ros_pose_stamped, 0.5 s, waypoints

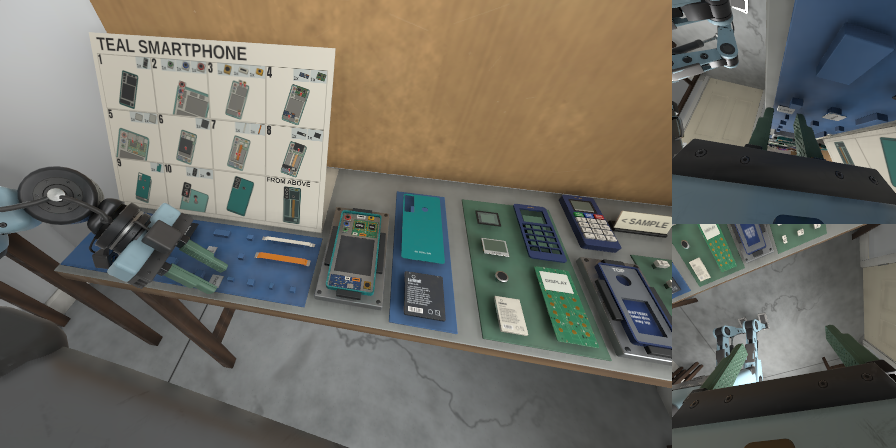R 286 -408 286, 0 0 -100, 0 -100 0, 110. L 377 273 17, 6 -69 -72, 100 10 -1, 29. Base. Head 16 50. Camera 215 21 415, 62 18 -77, 28 -96 0
right_pose: {position: {x: 0.2862, y: -0.4083, z: 0.2858}, orientation: {x: 1.000, y: 0.000, z: 0.000, w: 0.000}}
right_gripper: {position: 0.1100}
left_pose: {position: {x: 0.3770, y: 0.2732, z: 0.0170}, orientation: {x: 0.622, y: 0.689, z: -0.253, w: 0.274}}
left_gripper: {position: 0.0295}
base: {forward: 0.0000, left: 0.0000, turn_left: 0.000}
head: {pan: 0.279, tilt: 0.872}

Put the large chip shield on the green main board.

left_pose: {position: {x: 0.3760, y: 0.2723, z: 0.0319}, orientation: {x: 0.635, y: 0.703, z: -0.216, w: 0.235}}
left_gripper: {position: 0.0314}
